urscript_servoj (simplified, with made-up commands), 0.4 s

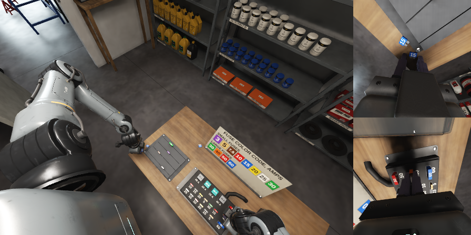R joints 72 29 -118 102 -55 -22 58, 351 -145 71, 0 1 -100, -98 -19 0, 7. L joints 8 78 -78 112 -24 -33 65, 146 396 14, 0 0 -100, -59 -81 0, 30. Torso joints 738. Base. Camera 196 55 893, 26 40 -88, 84 -55 0
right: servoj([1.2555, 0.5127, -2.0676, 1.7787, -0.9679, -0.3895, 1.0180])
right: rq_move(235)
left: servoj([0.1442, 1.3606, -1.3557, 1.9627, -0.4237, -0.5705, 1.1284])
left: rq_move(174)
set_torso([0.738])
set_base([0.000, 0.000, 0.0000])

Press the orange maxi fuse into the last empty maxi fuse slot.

right: servoj([1.2415, 0.4977, -2.0717, 1.7607, -0.9651, -0.4016, 1.0200])
right: rq_move(255)
left: servoj([0.1431, 1.3601, -1.3563, 1.9635, -0.4228, -0.5720, 1.1287])
set_base([0.000, 0.000, -0.0001])
